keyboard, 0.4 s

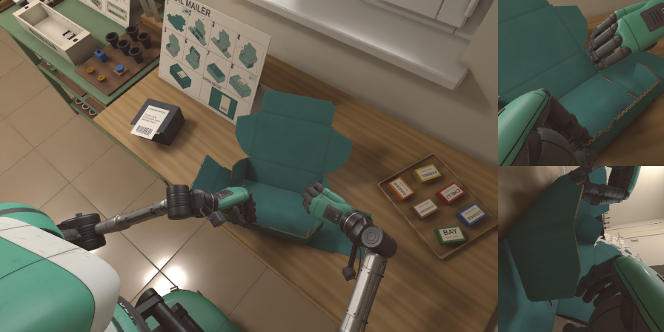R 112 824 369, 6 74 67, -92 -22 32, 34, tips 15 22 125, 21 72 125, 4 71 125, -12 72 122, -28 74 109. L -69 815 318, 34 90 -28, -64 1 -77, 0, tips 16 -33 124, 21 -47 124, 5 -43 122, -12 -44 120, -28 -49 109. Base. Camera 870, -8 86 51, 100 9 0

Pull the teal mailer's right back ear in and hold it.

R> d4 r2 w11 k4 q1 l1 x1
